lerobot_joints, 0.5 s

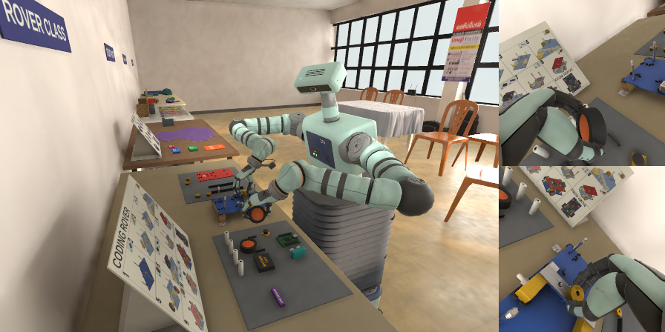R joints 98 40 -77 119 86 -111 135, 490 0 79, 0 0 -100, 100 3 0, 20, tips 11 23 104, 20 56 105, 5 56 105. L joints 52 84 -31 121 95 -62 64, 522 233 115, -7 -34 -94, -98 20 0, 50, tips 13 -8 105, 20 -71 105, 5 -71 105. Torso joints 136. Base. Camera 792 922 560, -31 -88 -35, -94 34 -1
{"right_j1.pos": 98.1, "right_j2.pos": 39.9, "right_j3.pos": -76.9, "right_j4.pos": 118.9, "right_j5.pos": 85.8, "right_j6.pos": -111.1, "right_j7.pos": 135.1, "right_grip.pos": 25, "right_thumb_x.pos": 10.7, "right_thumb_y.pos": 22.7, "right_thumb_z.pos": 104.0, "right_index_x.pos": 20.0, "right_index_y.pos": 55.9, "right_index_z.pos": 105.2, "right_middle_x.pos": 4.8, "right_middle_y.pos": 55.6, "right_middle_z.pos": 104.5, "left_j1.pos": 51.6, "left_j2.pos": 84.1, "left_j3.pos": -31.2, "left_j4.pos": 121.1, "left_j5.pos": 94.8, "left_j6.pos": -61.8, "left_j7.pos": 63.9, "left_grip.pos": 62, "left_thumb_x.pos": 12.7, "left_thumb_y.pos": -8.5, "left_thumb_z.pos": 104.5, "left_index_x.pos": 19.7, "left_index_y.pos": -70.8, "left_index_z.pos": 105.4, "left_middle_x.pos": 4.9, "left_middle_y.pos": -70.7, "left_middle_z.pos": 105.3, "t1.pos": 136.0, "forward.pos": 0.0, "left.pos": 0.0, "turn_left.pos": 0.0}

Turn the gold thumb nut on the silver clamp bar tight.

{"right_j1.pos": 85.1, "right_j2.pos": 49.8, "right_j3.pos": -63.5, "right_j4.pos": 114.0, "right_j5.pos": 90.0, "right_j6.pos": -69.4, "right_j7.pos": 39.1, "right_grip.pos": 30, "right_thumb_x.pos": 11.7, "right_thumb_y.pos": 21.9, "right_thumb_z.pos": 104.0, "right_index_x.pos": 20.1, "right_index_y.pos": 58.0, "right_index_z.pos": 105.4, "right_middle_x.pos": 4.8, "right_middle_y.pos": 57.7, "right_middle_z.pos": 104.5, "left_j1.pos": 51.5, "left_j2.pos": 84.2, "left_j3.pos": -31.2, "left_j4.pos": 121.0, "left_j5.pos": 94.8, "left_j6.pos": -61.7, "left_j7.pos": 63.9, "left_grip.pos": 43, "left_thumb_x.pos": 13.5, "left_thumb_y.pos": -22.7, "left_thumb_z.pos": 103.0, "left_index_x.pos": 19.0, "left_index_y.pos": -62.3, "left_index_z.pos": 105.1, "left_middle_x.pos": 4.9, "left_middle_y.pos": -64.2, "left_middle_z.pos": 104.3, "t1.pos": 136.0, "forward.pos": 0.0, "left.pos": 0.0, "turn_left.pos": 0.0}
